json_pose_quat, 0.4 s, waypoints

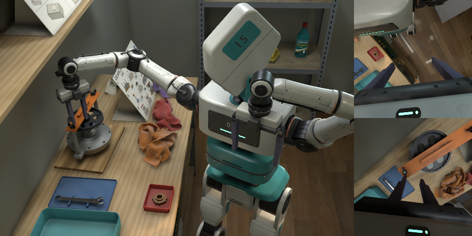R 267 -666 275, 0 -1 -100, -94 33 0, 47. L 271 139 447, 0 0 -100, 0 100 0, 128. Base. Camera 1190 489 1330, -65 -46 -61, -55 84 -4
{"right": {"position": [0.267, -0.666, 0.275], "rotation": [0.002, 0.578, -0.816, 0.003], "gripper": 0.047}, "left": {"position": [0.271, 0.139, 0.447], "rotation": [0.000, 0.000, 1.000, -0.001], "gripper": 0.128}, "base": [0.000, 0.000, 0.000]}

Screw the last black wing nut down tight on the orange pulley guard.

{"right": {"position": [0.292, -0.696, 0.268], "rotation": [0.000, 0.651, -0.759, 0.000]}, "left": {"rotation": [0.000, 0.000, 1.000, 0.000]}}
